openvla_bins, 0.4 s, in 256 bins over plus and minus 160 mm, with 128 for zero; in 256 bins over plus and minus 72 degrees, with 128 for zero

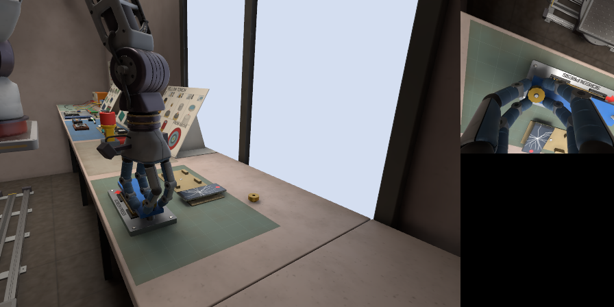R -166 97 516, -3 96 27, -84 -17 51, 17, tips 18 -17 147, 18 17 147, -18 16 147, -18 -17 147. Base. Camera 290, 3 -96 -27

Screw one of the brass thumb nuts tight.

128 128 128 128 128 128 20 128 132 128 128 124 128 128 124 128 128 132 128 128 128 128
